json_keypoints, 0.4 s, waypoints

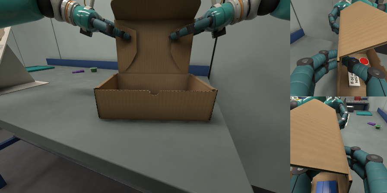R 593 -54 186, 7 93 -35, 100 -6 4, 7, tips 0 -13 144, 12 11 145, -12 11 145. L 595 85 186, 5 -93 -37, -100 -4 -3, 3, tips 0 13 144, 12 -7 145, -12 -7 144. Base. Head 4 22. Camera 197 5 155, 92 6 -38, 6 -100 0
{"right": {"points": [585.2, -165.7, 228.3, 580.0, -52.9, 185.4, 606.6, -54.4, 186.5], "thumb": [0.0, -12.7, 143.7], "index": [11.5, 11.1, 145.1], "middle": [-11.5, 11.1, 145.4]}, "left": {"points": [589.2, 196.2, 230.2, 583.0, 84.3, 185.8, 606.3, 85.1, 186.6], "thumb": [0.0, 13.0, 143.8], "index": [11.5, -7.5, 144.7], "middle": [-11.5, -7.3, 144.5]}, "base": [0.0, 0.0, 0.000], "head": [0.062, 0.387]}

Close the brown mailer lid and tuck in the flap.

{"right": {"points": [531.8, -156.8, 211.5, 544.9, -44.0, 171.5, 563.4, -45.2, 179.1], "thumb": [0.0, 3.7, 135.8], "index": [11.5, -3.6, 138.3], "middle": [-11.5, -2.9, 139.6]}, "left": {"points": [534.5, 205.2, 217.0, 546.3, 93.6, 173.3, 564.7, 94.3, 181.0], "thumb": [0.0, -6.1, 133.7], "index": [11.5, 8.2, 136.9], "middle": [-11.5, 7.9, 137.4]}, "base": [-0.1, 0.0, 0.000], "head": [0.060, 0.384]}
